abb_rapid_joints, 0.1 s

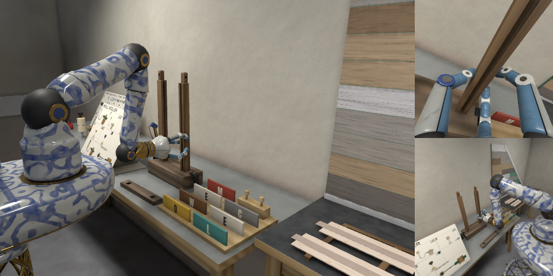R joints -13 62 6 130 19 -100 91, 577 84 143, 100 -4 -5, -4 -100 -4, 36, tips 0 -24 149, 24 14 147, -20 16 146. Torso joints 591. Base. Camera -173 -824 497, 67 69 -27, 72 -70 2
MoveAbsJ [-13.1,61.6,6.0,130.4,18.8,-99.9,90.9], vmax, fine, tool0;
g_MoveTo 36.1;
Set_thumb [0.0,-24.4,149.1];
Set_index [23.8,14.5,147.4];
Set_middle [-20.2,16.4,146.4];
Set_torso [590.8];
Set_base [0.0,0.0,0.0];

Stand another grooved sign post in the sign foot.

MoveAbsJ [-13.0,62.5,5.9,129.9,18.7,-100.1,91.1], vmax, fine, tool0;
g_MoveTo 21.2;
Set_thumb [0.0,-0.2,138.4];
Set_index [16.7,-1.0,142.2];
Set_middle [-14.6,-0.1,141.9];
